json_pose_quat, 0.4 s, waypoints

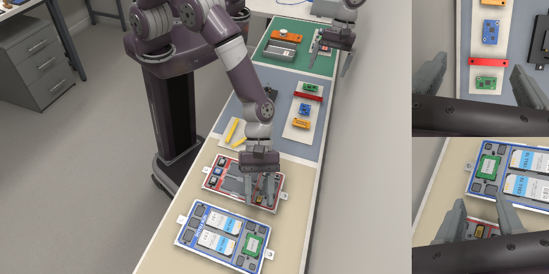R 590 -284 925, 52 -46 -72, -67 -74 0, 44. L 456 220 1012, 9 -24 -97, -95 -31 -2, 94. Camera 756 -625 1550, -49 46 -74, 69 73 0
{"right": {"position": [0.590, -0.284, 0.925], "rotation": [0.133, 0.865, -0.334, 0.350], "gripper": 0.044}, "left": {"position": [0.456, 0.220, 1.012], "rotation": [0.069, 0.801, -0.585, 0.108], "gripper": 0.094}}

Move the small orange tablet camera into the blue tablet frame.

{"right": {"position": [0.556, -0.236, 0.908], "rotation": [0.087, 0.906, -0.227, 0.347]}, "left": {"position": [0.456, 0.220, 1.013], "rotation": [0.069, 0.801, -0.585, 0.109]}}
